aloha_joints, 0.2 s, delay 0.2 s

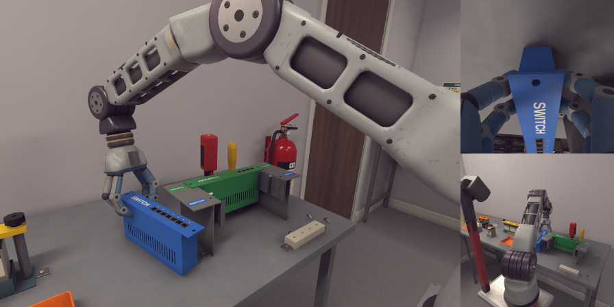R joints -21 53 65 2 77 98, 900 239 83, -25 -6 -97, 22 -98 0, 35, tips 18 -25 146, 18 26 146, -18 26 146, -18 -25 146. Torso joints 378. Base. Camera 336 412 377, 74 -61 -27, -63 -78 3
[-0.362, 0.921, 1.126, 0.036, 1.347, 1.702, 0.28, 0.018, -0.025, 0.146, 0.018, 0.026, 0.146, -0.018, 0.026, 0.146, -0.018, -0.025, 0.146, 0.378, 0.000, 0.000, 0.000]

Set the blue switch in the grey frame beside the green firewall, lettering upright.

[-0.399, 0.982, 1.002, 0.057, 1.406, 1.752, 0.17, 0.018, -0.002, 0.137, 0.018, -0.008, 0.131, -0.018, -0.007, 0.131, -0.018, 0.008, 0.132, 0.379, 0.000, 0.000, 0.000]
